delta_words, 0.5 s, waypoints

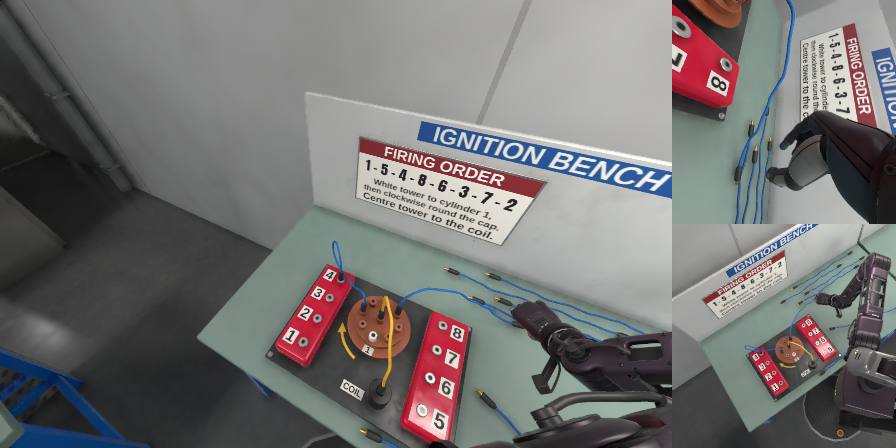R 430 579 246, 50 83 25, -39 -4 92, 16, tips 13 19 104, 13 60 105, 6 36 62, -8 34 56, -18 33 50. Base. Camera 1568, 0 71 70, 100 0 0

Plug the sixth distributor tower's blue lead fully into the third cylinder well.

R right 81 down 35 away 25 tipnear 3 cw 25 tipleft 7t500499500i500500500m500500500r500500500l500500500 B500500500
